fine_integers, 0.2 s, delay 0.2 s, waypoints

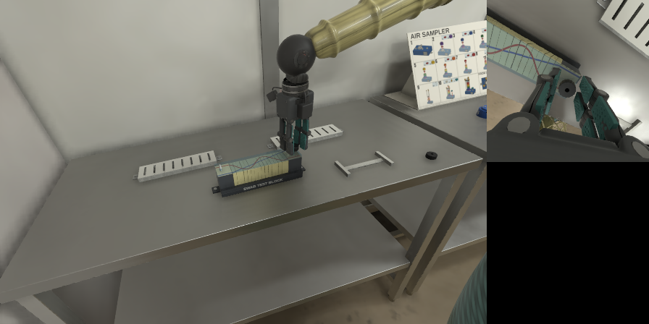R 633 94 97, 0 0 -100, 22 -97 0, 35. Base. Camera 95 359 457, 80 -17 -57, -27 -96 -10
63253,9411,9728,31200,3539,12,3462,0,0,0

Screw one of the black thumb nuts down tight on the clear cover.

63244,9395,9727,31370,1548,-10,0,-33,1,9
